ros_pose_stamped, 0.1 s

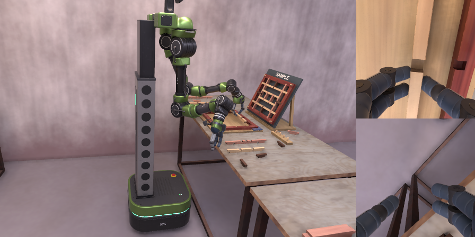R 205 -562 73, 0 0 -100, 68 73 0, 39, tips 0 -29 145, 12 27 147, -12 27 147. L 587 -29 60, 4 3 -100, 100 1 4, 9, tips 0 13 145, 12 -13 146, -12 -13 146. Base. Camera -296 -1723 677, 23 91 -34, 97 -22 5
right_pose: {position: {x: 0.2047, y: -0.5623, z: 0.0732}, orientation: {x: -0.366, y: -0.930, z: 0.000, w: 0.001}}
right_gripper: {position: 0.0388}
right_thumb: {thumb_x: 0.0000, thumb_y: -0.0286, thumb_z: 0.1454}
right_index: {index_x: 0.0115, index_y: 0.0272, index_z: 0.1467}
right_middle: {middle_x: -0.0115, middle_y: 0.0272, middle_z: 0.1467}
left_pose: {position: {x: 0.5866, y: -0.0286, z: 0.0597}, orientation: {x: 0.703, y: 0.710, z: 0.025, w: 0.004}}
left_gripper: {position: 0.0087}
left_thumb: {thumb_x: 0.0000, thumb_y: 0.0128, thumb_z: 0.1455}
left_index: {index_x: 0.0115, index_y: -0.0127, index_z: 0.1462}
left_middle: {middle_x: -0.0115, middle_y: -0.0132, middle_z: 0.1460}
base: {forward: 0.0000, left: 0.0000, turn_left: 0.000}

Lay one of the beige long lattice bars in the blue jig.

right_pose: {position: {x: 0.2045, y: -0.5620, z: 0.0734}, orientation: {x: -0.366, y: -0.930, z: 0.000, w: 0.001}}
right_gripper: {position: 0.0390}
right_thumb: {thumb_x: 0.0000, thumb_y: -0.0289, thumb_z: 0.1454}
right_index: {index_x: 0.0115, index_y: 0.0270, index_z: 0.1466}
right_middle: {middle_x: -0.0115, middle_y: 0.0270, middle_z: 0.1466}
left_pose: {position: {x: 0.6040, y: -0.0548, z: 0.0487}, orientation: {x: 0.715, y: 0.699, z: 0.026, w: 0.010}}
left_gripper: {position: 0.0000}
left_thumb: {thumb_x: 0.0000, thumb_y: -0.0009, thumb_z: 0.1399}
left_index: {index_x: 0.0115, index_y: -0.0002, index_z: 0.1406}
left_middle: {middle_x: -0.0115, middle_y: -0.0019, middle_z: 0.1414}
base: {forward: -0.0001, left: -0.0001, turn_left: 0.000}
